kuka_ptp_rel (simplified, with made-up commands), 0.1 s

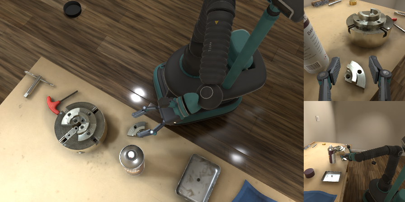R joints -65 1 98 -68 62 -92, 452 400 915, 92 4 -39, 4 -100 0, 55. Torso joints 152. Camera 491 653 1779, -10 -35 -93, -97 25 2

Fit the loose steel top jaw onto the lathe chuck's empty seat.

PTP_REL {A1 -0.17, A2 0.11, A3 1.21, A4 -0.72, A5 -0.30, A6 1.50}
GRIP(32.3)
